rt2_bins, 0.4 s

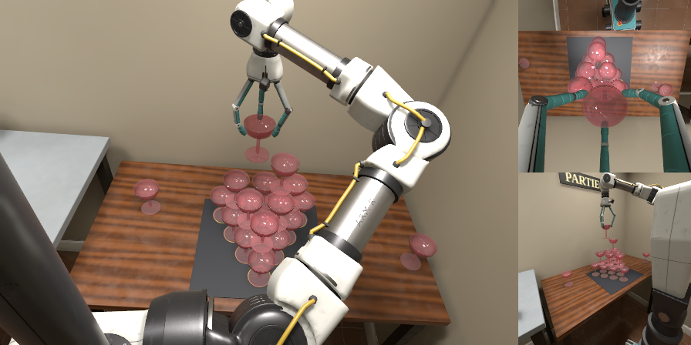R 569 -237 1206, 0 -1 -100, 58 82 -1, 75, tips 0 -44 199, 39 22 199, -38 22 200. Base. Camera -130 -147 1733, 71 -10 -70, -7 -99 7

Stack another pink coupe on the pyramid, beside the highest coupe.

0 127 131 127 128 128 128 167 128 128 128 128 128 128 128 128 128 128 128 128
